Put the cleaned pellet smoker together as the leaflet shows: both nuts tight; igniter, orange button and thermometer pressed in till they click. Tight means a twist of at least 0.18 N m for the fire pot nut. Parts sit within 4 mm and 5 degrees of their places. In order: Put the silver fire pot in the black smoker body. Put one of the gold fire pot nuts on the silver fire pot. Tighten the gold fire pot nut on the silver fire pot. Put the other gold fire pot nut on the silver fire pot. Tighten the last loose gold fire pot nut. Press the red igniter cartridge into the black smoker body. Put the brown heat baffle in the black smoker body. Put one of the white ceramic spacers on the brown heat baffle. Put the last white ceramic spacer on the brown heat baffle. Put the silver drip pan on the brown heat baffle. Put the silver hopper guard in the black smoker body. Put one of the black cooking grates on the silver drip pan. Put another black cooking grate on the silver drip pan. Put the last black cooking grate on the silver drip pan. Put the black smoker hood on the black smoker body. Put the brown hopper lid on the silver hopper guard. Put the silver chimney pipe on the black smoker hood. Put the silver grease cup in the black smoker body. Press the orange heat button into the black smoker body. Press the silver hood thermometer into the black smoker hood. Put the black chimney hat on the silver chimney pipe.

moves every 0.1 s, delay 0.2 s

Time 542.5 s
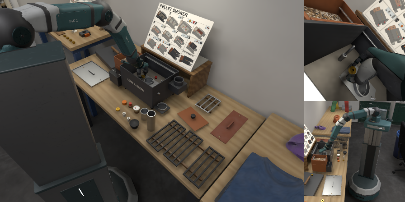C545 R488707517500600500555500583020t515523624i516571625m506544569e450579453

R489497504500498500500m500500502
R486497495500498500500
R486499486
R496500489500500500500m500500501
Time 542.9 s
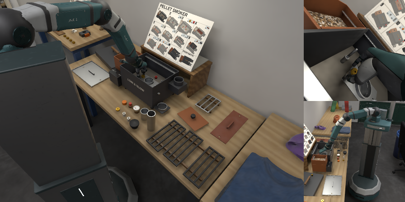C545 R485706518500600500554500584020t515523624i515571625m506543573e449578454

R507500495500501500500
R512501494500503500500
R514501491
R513501487500503500500i498495500
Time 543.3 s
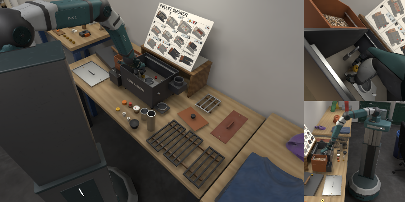C545 R484706515500600500554500584022t515523624i516575626m506543574e449575454

R511501488500503501500i499491499
R515501508i500489499
R520501528i501489499
R511500524500499500500i500497500
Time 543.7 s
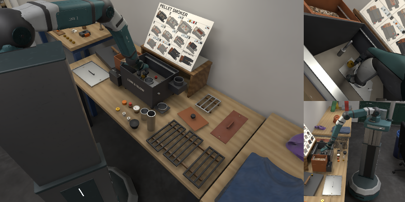C545 R490706514500600500557500582020t515522624i515571625m507543574e452577452

R497500509500498500500i500502500
R490499506
R488499508501498500500t506505500i500503500
R490499511500498499500t508508500
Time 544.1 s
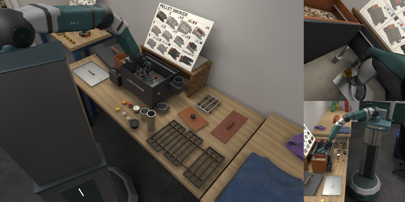C545 R491706520500600500556501583025t510517624i515570625m507543574e450582452

R492499509500498500500t508510500
R487499490t505512499
R481500471t502509499
R489500476t498500500
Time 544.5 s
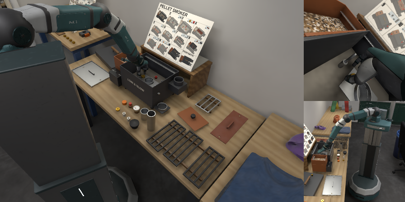C545 R486706521500600499553501585019t518524624i515571625m507543574e448580454

R503500490500501500500t497497500
R511501494500502500500
R515500491500503500500i499497500
R514500487500503501500t499498500
